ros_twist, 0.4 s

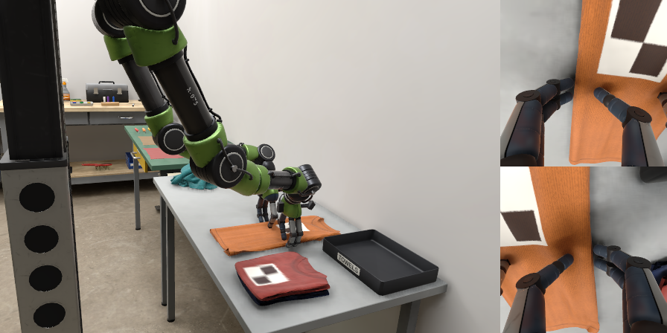R 566 15 819, 0 0 -100, 0 -100 0, 29, tips 0 -24 145, 12 23 147, -12 23 147. L 566 165 819, 0 0 -100, 0 -100 0, 30, tips 0 24 145, 12 -23 146, -12 -23 146. Base. Camera -34 -954 1372, 41 87 -27, 91 -41 5

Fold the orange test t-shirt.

right_twist: {linear: {x: 0.001, y: 0.003, z: 0.000}, angular: {x: 0.00, y: 0.00, z: 0.00}}
right_gripper: {position: 0.025}
right_thumb: {thumb_x: 0.000, thumb_y: 0.005, thumb_z: -0.004}
right_index: {index_x: 0.000, index_y: -0.008, index_z: -0.002}
right_middle: {middle_x: 0.000, middle_y: -0.007, middle_z: -0.002}
left_twist: {linear: {x: 0.000, y: -0.004, z: -0.002}, angular: {x: 0.00, y: 0.00, z: 0.00}}
left_gripper: {position: 0.024}
left_thumb: {thumb_x: 0.000, thumb_y: -0.009, thumb_z: -0.003}
left_index: {index_x: 0.000, index_y: 0.003, index_z: 0.000}
left_middle: {middle_x: 0.000, middle_y: 0.008, middle_z: 0.000}
cmd_vel: {linear: {x: 0.000, y: 0.000}, angular: {z: 0.000}}
